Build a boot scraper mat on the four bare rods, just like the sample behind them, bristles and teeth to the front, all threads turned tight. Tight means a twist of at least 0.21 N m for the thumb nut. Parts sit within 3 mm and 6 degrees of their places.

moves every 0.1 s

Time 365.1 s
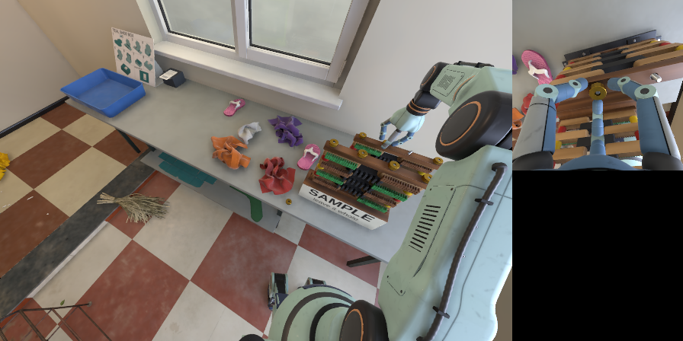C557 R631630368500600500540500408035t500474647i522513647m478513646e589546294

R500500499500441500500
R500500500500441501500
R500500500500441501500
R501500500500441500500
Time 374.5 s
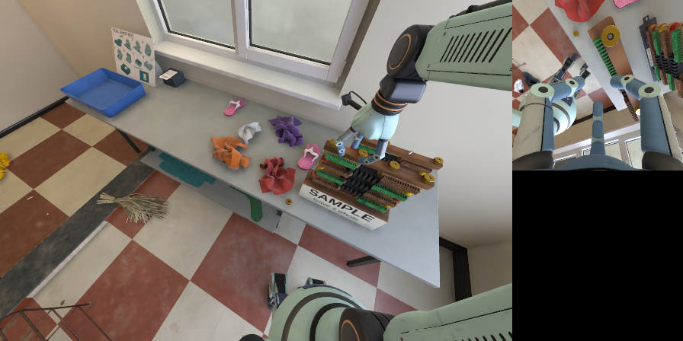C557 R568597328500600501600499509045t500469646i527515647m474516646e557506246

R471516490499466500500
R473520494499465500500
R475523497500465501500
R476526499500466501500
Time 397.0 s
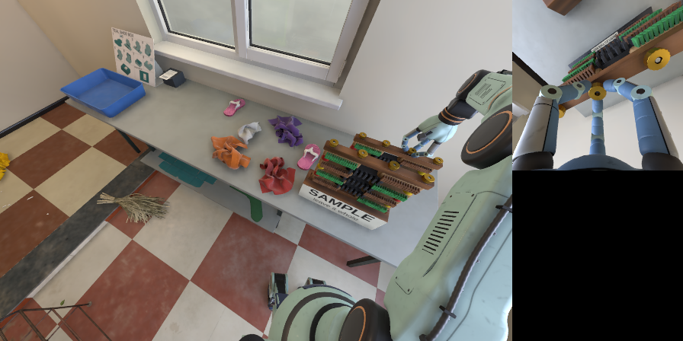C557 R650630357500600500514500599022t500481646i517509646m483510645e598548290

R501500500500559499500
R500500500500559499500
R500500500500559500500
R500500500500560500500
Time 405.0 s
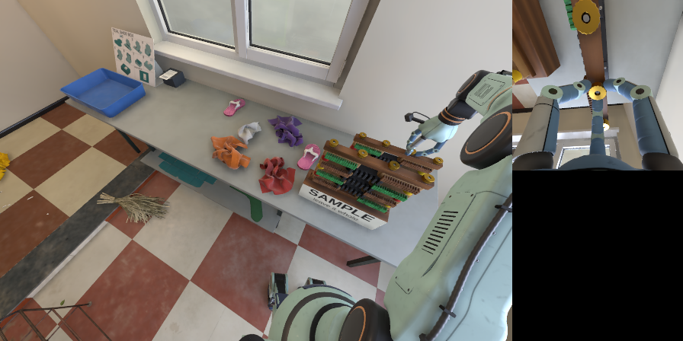C557 R650630357500600500595500531022t500481646i517509646m484509646e598548290

R500499500501560499500
R500499500500560500500
R500499500500559500500
R500499500500558500500
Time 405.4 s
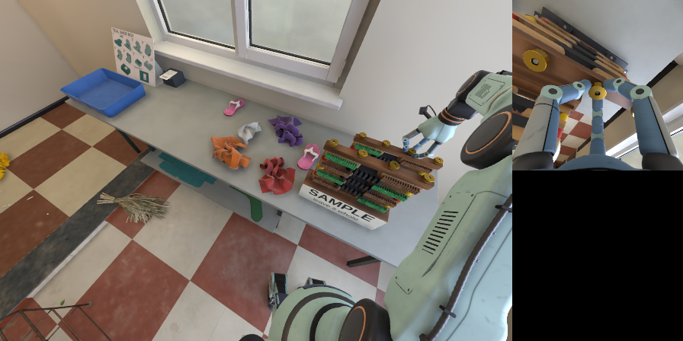C557 R650631357500600500584500445022t500480646i517509646m483509646e598548290

R500499500500559499500
R500499500500559499500i489496495m509493495
R500499500500559500500
R500499500500559500500
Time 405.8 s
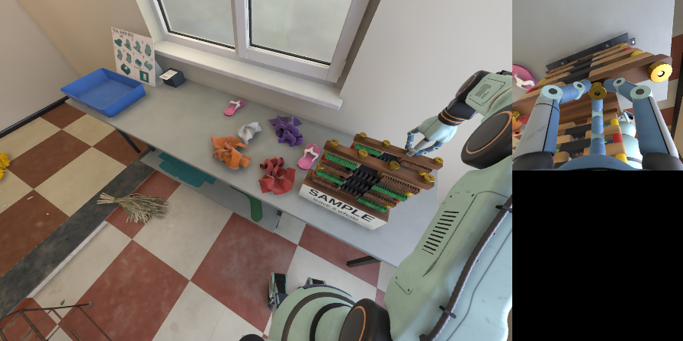C557 R650631357500600500508500400022t500481646i517509646m483509646e599548290

R500499500500554499500t500506497i492496496m507495496
R500499500500534499500t500502499i497498499m503498499
Rt500499500i501500500m500501500
Rt500497500i503501500m498502500
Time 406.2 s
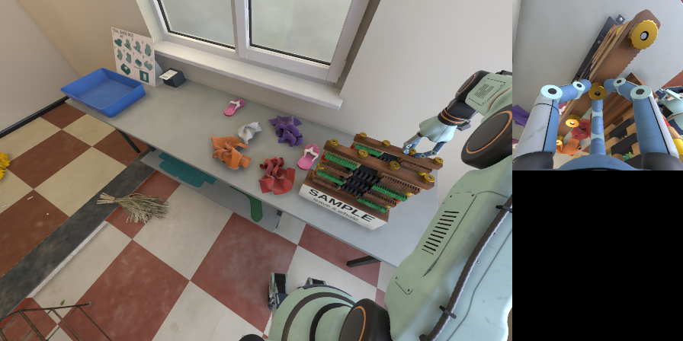C557 R650630357501600500458500409024t500480646i517510647m482510647e598548290

R500499500500500501500t500495500i504502500m496502500
Rt500496500
R500501499500500500500
Ri501501500m499501500
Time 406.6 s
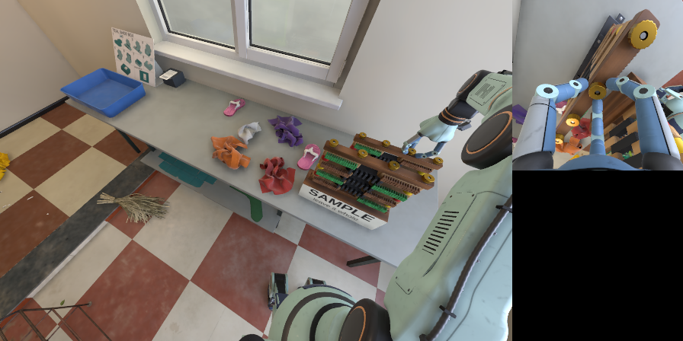C557 R650630357500600500458500409032t500475646i521511647m479512647e598548290

R500500500i501501500m499501500
hold
hold
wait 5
R500501500500475500500
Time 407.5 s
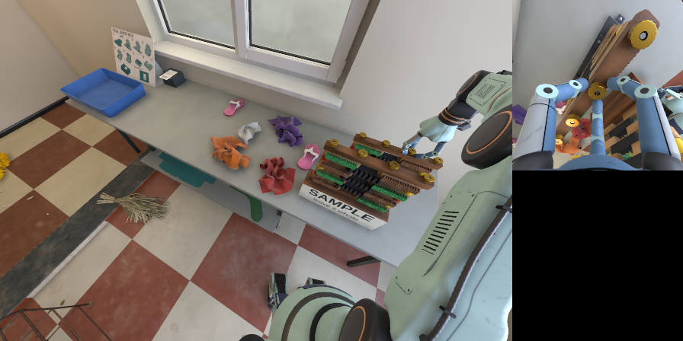C557 R650630357500600500462500407034t500475646i522512647m478513647e598548290

R500500500500450500500
R500500500500442500500
R500500500500442500500
R500500500500441501500
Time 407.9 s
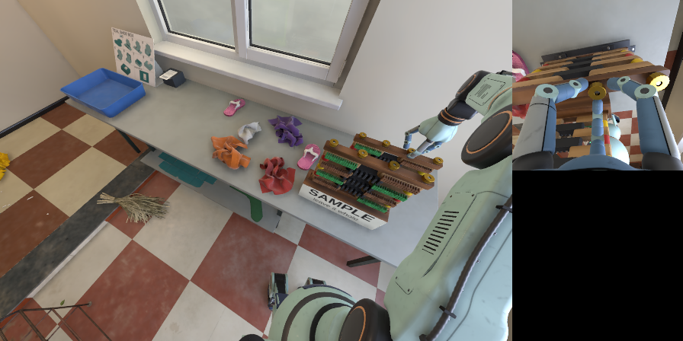C557 R650630357500600500547500412034t500475646i522512647m478513647e598548290

R500500500500441501500
R500500500500440500500
R500500500500441500500
R500500500500441501500
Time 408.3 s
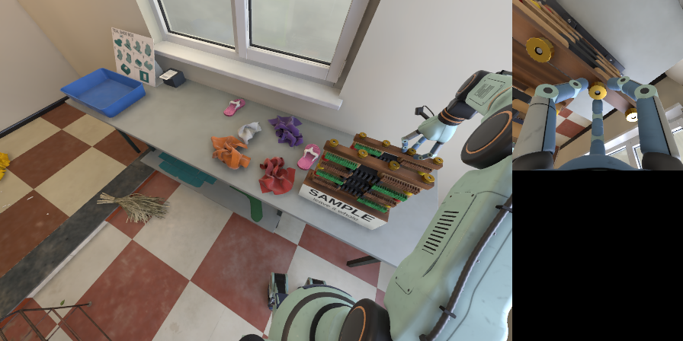C557 R650630357500600500598500482034t500475646i522512647m478513647e598548290

R500500500500441501500
R500500500500442500500
R500500500500441500500
R500500500500440501500
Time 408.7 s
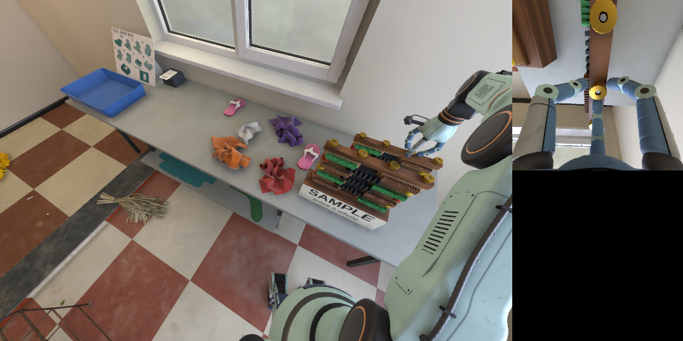C557 R650630357500600500576500566034t500475646i522512647m478513647e598548290

R500500500500442501500
R500500500500441500500
R500500500500441500500
R500500500500442500500
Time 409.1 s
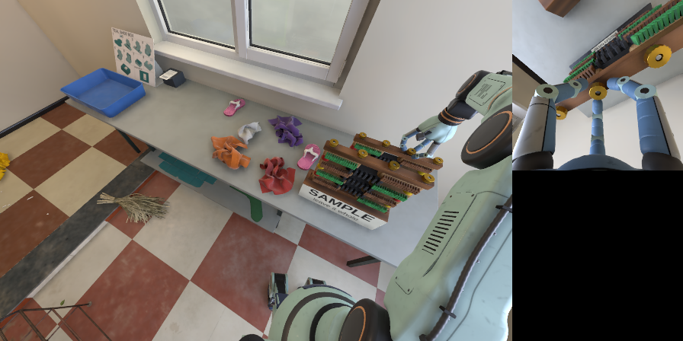C557 R650630357500600500496500600034t500475646i522512647m478513647e598548290

R500500500500442500500
R500500500500441501500
R500500500500441501500
R500500500500442500500
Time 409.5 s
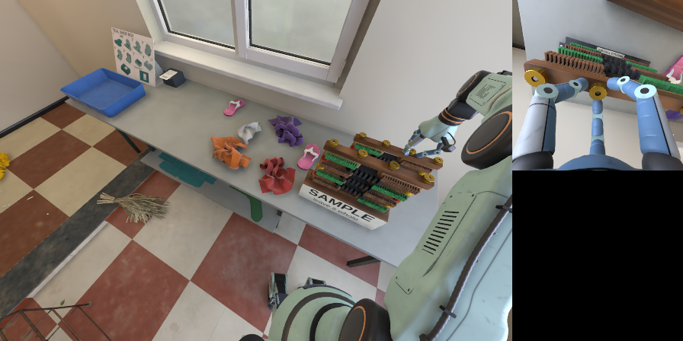C557 R650630357500600500420500560034t500475646i522512647m478513647e599548290

R500500500500441500500
R500500500500441500500
R500500500500441500500t500505500i495498500m505497500
R500500500500441500500t500510500
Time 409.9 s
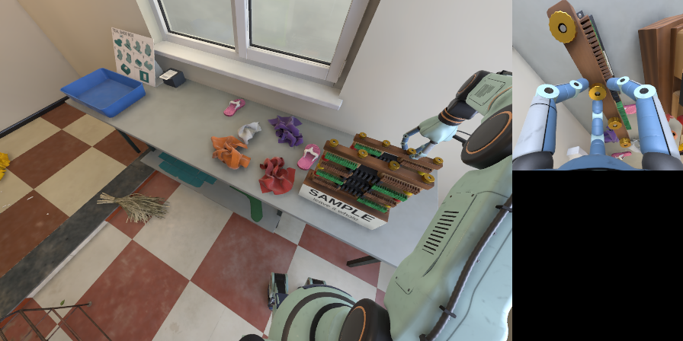C557 R650630357500600500403500475030t500478646i520512647m480511647e598548290

R500500500500445500500t500504500i495498500m505497500
R500500500500466500500t500499500i495497500m501500500
R499500500500488500500t500499499i496497500m501500499
Rt500505499i497498499m505498498
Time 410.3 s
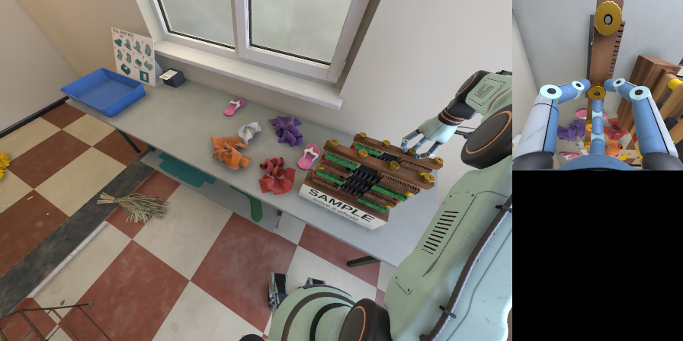C557 R650630357500600500422500437025t500479647i516510647m481510647e598548290

Rt500509498i493496496m510495496
R500500501500505500500t500509497i493495495
R500500500500525500500
R500500500500547500500t500507497i492495496
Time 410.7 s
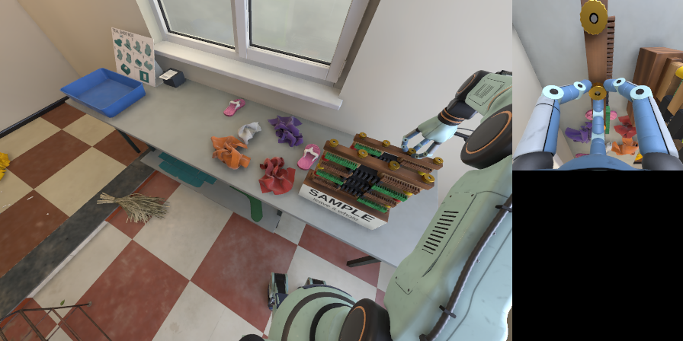C557 R650631357500600500409500460022t500481647i517509646m483511647e598548290

R500500500500557500500i491496496m508494496
R500500500500559500500t500508496i489496495m509493495
R500500500500559500500t500509496i488495494m510492495
R500500500500559500500
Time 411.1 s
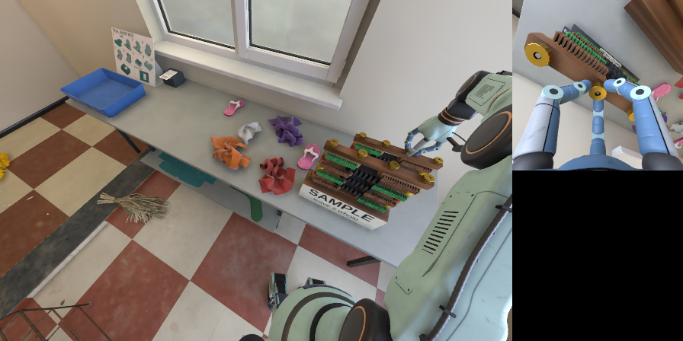C557 R650631357500600500411500546022t500481646i516510646m484511646e599548290

R500500500500559499500
R500500500500559499500
R500499500500560500500i489495495m510492495
R500499500500558500500
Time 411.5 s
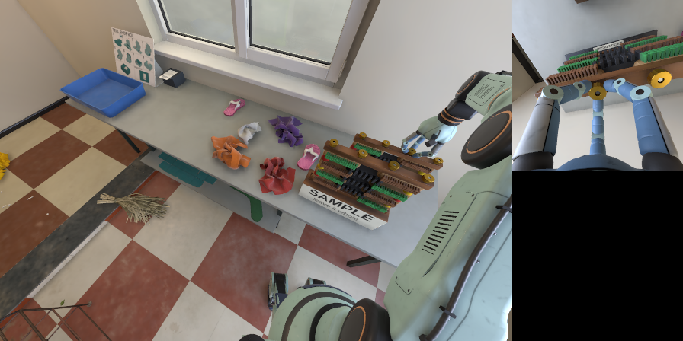C557 R650631357500600500480500598022t500481646i516510646m484511647e598548290

R500500500500558500500
R500500500500559500500
R501500500500559500500
R501500500500560500500
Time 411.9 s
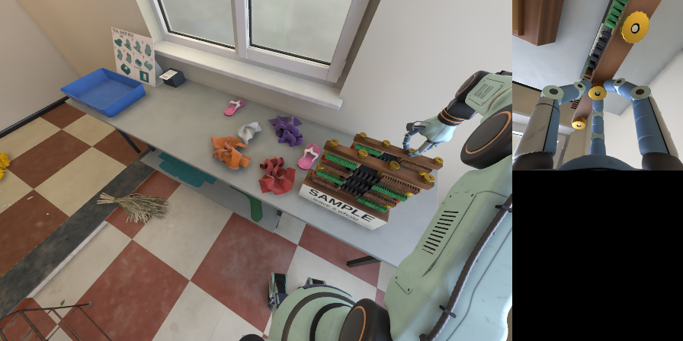C557 R650631357500600500564500577022t500481646i517510646m484510646e599548290

R500500500500559500500
R500500500500559499500
R500500500500559499500
R500500499500559500500
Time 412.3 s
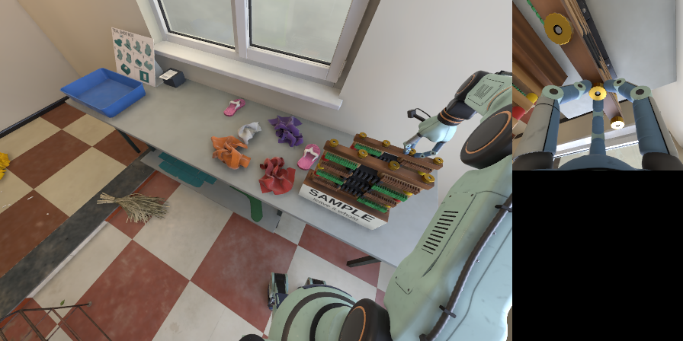C557 R650631357500600500600500497022t500481646i517510646m484510647e598548290

R501500499500559500500t501509496i488496495m510491495
R501500499500558500500
R500500499500558499500
R500500499500559499500
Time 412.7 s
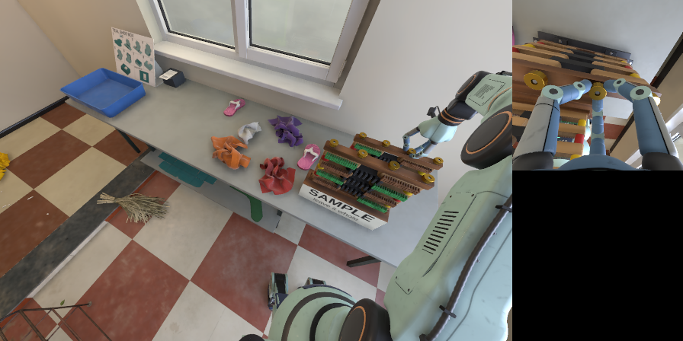C557 R650631357500600500561500421022t500481646i516510646m483510647e599548290

R500500500500559500500
R500500500500559500500
R500500499500559500500
R500500499500554500500t501508497i492497497m508495496
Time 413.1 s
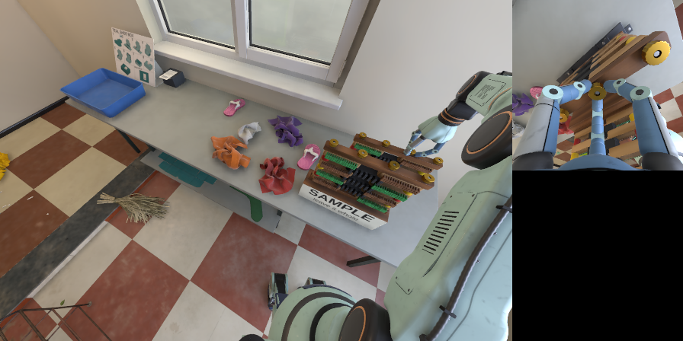C557 R650631357500600501476501403022t500481647i516510646m483509647e599548290

R500500500499534500500t500503499i497499499m503498499
Rt500499500i501501500m499501500
Rt500497500i503502500m497501500
Rt500495500i504503500m496502500
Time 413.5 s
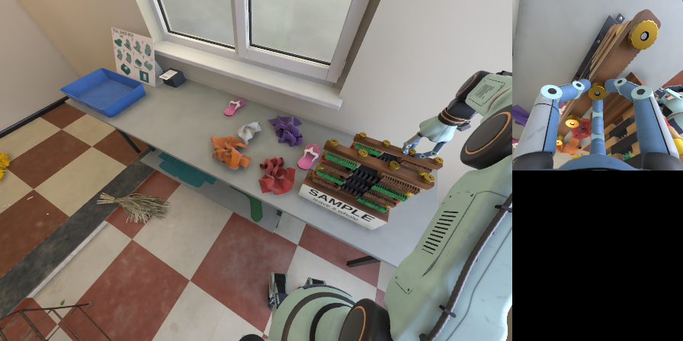C557 R650631357500600500458500409027t500478647i518511647m481511647e599548290

Rt500495500i505502500m495502500
Ri503501500m497502500
hold
Ri501500500
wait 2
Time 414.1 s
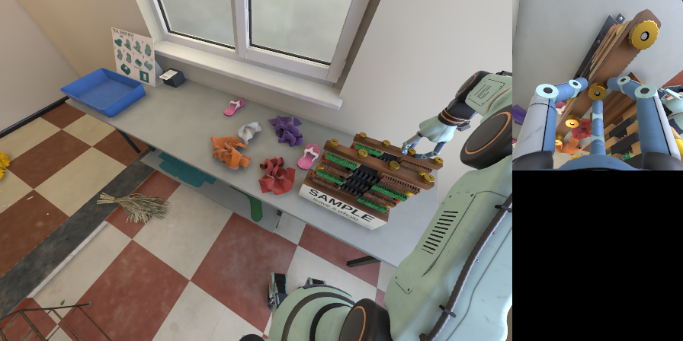C557 R650631357500600500458500409035t500474647i522513647m477513647e599548290

R500500500500476500500
R500500500500451500500
R500500500501442500500
R500499500501441500500
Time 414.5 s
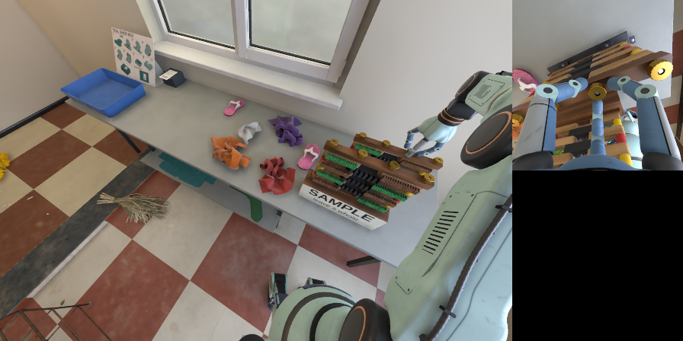C557 R650631357500600501526500403035t500474647i522513647m477513647e599548290

R500499499500441500500
R499500500500440500500
R500500500500440501500
R500500500500441501500
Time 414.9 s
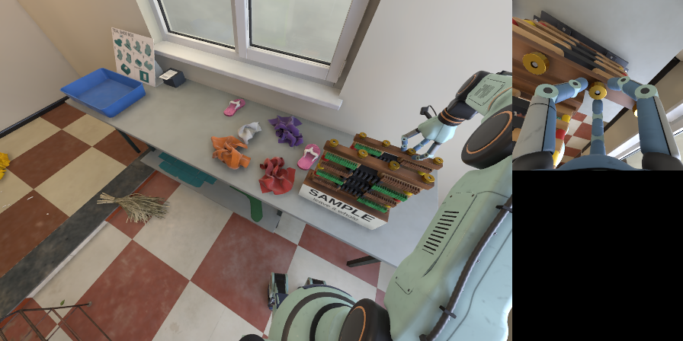C557 R650631357500600500592500461035t500474647i522513647m477513647e598548290

R500500500500442500500
R500500500500442500500
R500500500500441500500
R500500500500442500500
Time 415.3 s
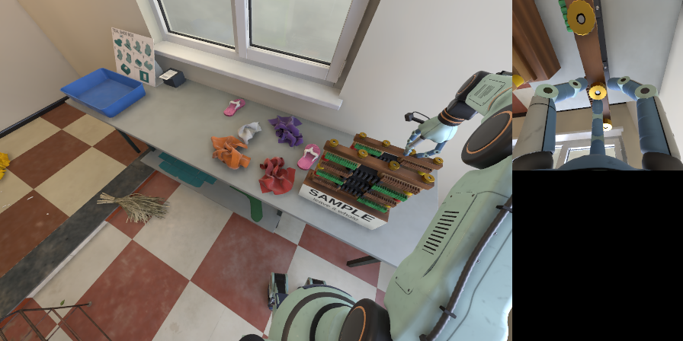C557 R650631357500600500589499546035t500474647i522513647m477513647e598548290

R500500500500441500500
R500500500500441501500
R500500500499440501500
R500500500500441500500
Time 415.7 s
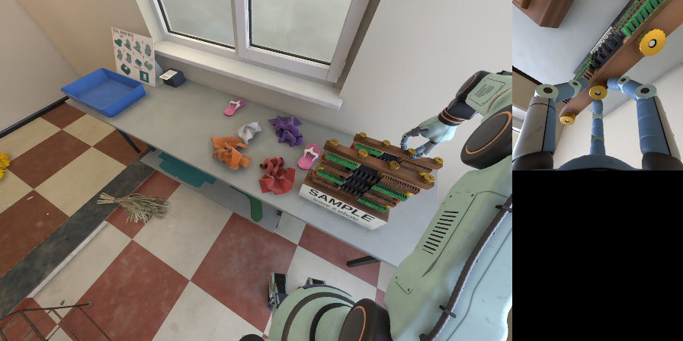C557 R650631357500600500519500598035t500474647i522513647m477513647e599548290

R500500500500442500500
R500500500500441500500
R500500500500441500500
R500500500500442500500
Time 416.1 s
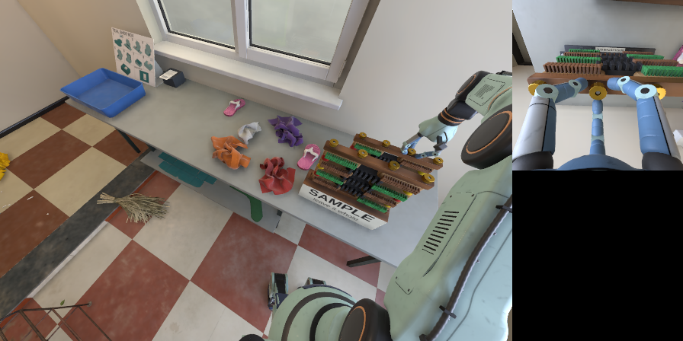C557 R650631357500600500435500576035t500474647i522513647m477513647e598548290

R500500500500441500500
R500500500500441501500
R500500500500440501500
R500500500500441500500t500507500i495497500m505497500
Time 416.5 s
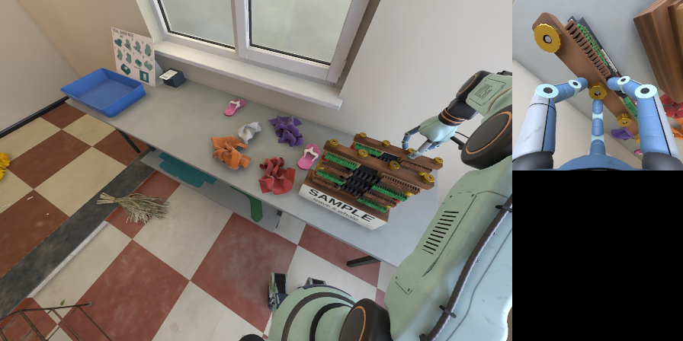C557 R650631357500600500400500497035t500474647i522513647m478513647e599548290

R500500500500441500500t500511500i491495500
R500500500500446500500t500506500i495497500m505497500
R500501500500466500500t500501500i495497500m506497500
Rt500504498i497498498m505498498
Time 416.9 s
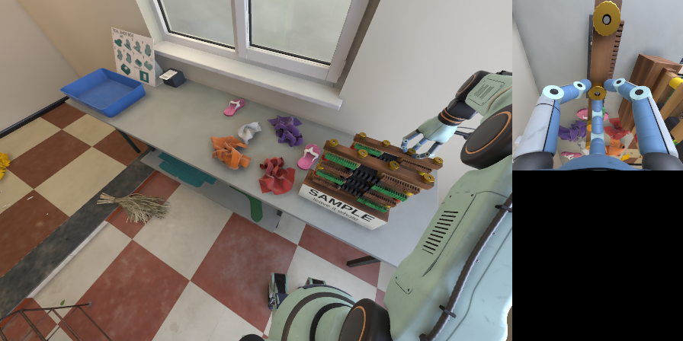C557 R650631357500600500421500439024t500480648i517510647m481510648e598548290

Rt500508497i493495496m508496496
R500500500500500500500t500512495i489493494m512495494
Ri489493494m512495494
R500500500500504500500t500513494i487491493m514494493
R500500500500525500500t500518491i480487488m520490488
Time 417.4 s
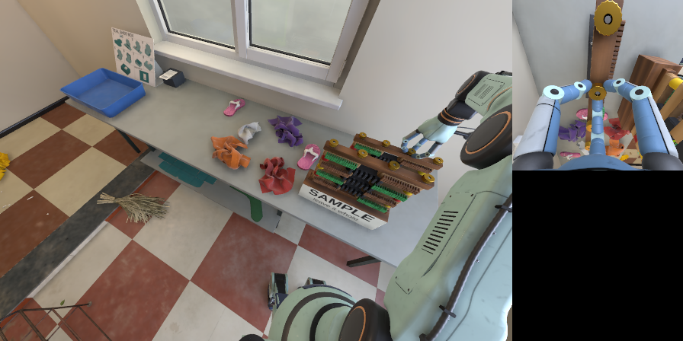C557 R650631357500600500420500440022t500482647i516509647m483510647e599548290

R500499500500547500500t500518491i479487487m521488488
R500499500500557499500t500518491
R499499500500559499500m520487488
R499499500500558500500
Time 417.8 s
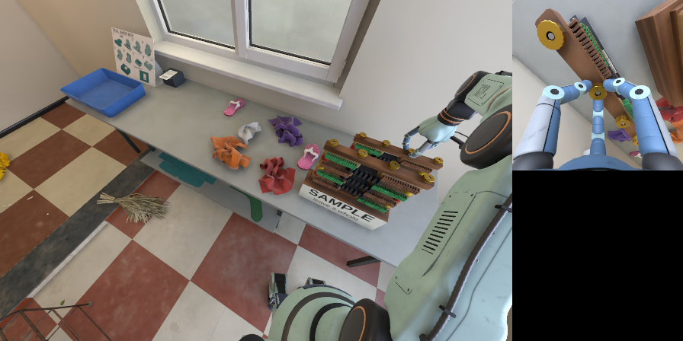C557 R650631357500600500401500515021t500482647i517508646m484510646e598548290

R500499500500559500500
R500499500500559500500
R500499500500559499500
R500499500500559499500i477489486m519487488
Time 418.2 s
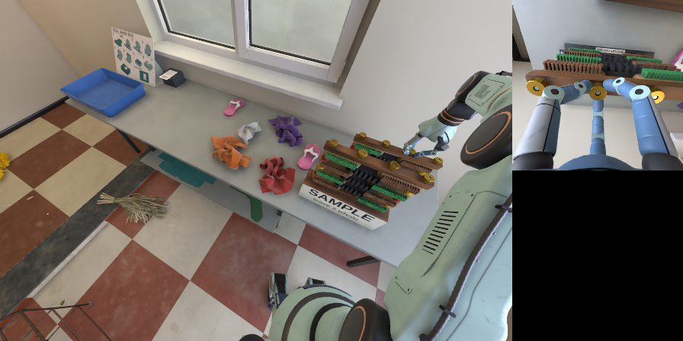C557 R650631357500600500449500586021t500482647i517508646m484510646e598548290

R500499500500559500500
R500499500500558500500
R500499500500559499500
R500499500500559499500
